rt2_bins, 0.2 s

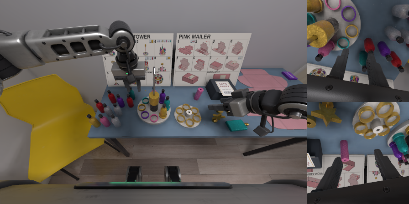R 365 -267 144, 55 28 -79, -45 89 0, 61. L 434 85 165, 6 0 -100, -3 100 0, 35. Base. Head 0 53. Camera 115 0 487, 61 0 -80, 0 -100 0

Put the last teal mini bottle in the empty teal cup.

0 128 128 128 128 128 128 114 159 144 117 127 134 120 175 128 128 128 128 128
